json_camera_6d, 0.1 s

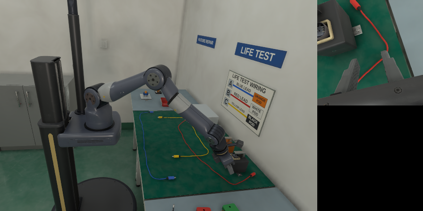R 330 294 871, 44 78 46, 16 43 -89, 40. Base. Camera 665, 8 -91 -40
{"arm": {"position": [0.330, 0.294, 0.871], "rotation": [0.885, -0.461, -0.065, 0.160, 0.432, -0.888], "gripper": 0.040}, "base": [0.000, 0.000, 0.000]}

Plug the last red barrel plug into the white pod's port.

{"arm": {"position": [0.340, 0.321, 0.834], "rotation": [0.837, -0.543, -0.067, 0.197, 0.413, -0.889], "gripper": 0.040}, "base": [0.000, 0.000, 0.000]}
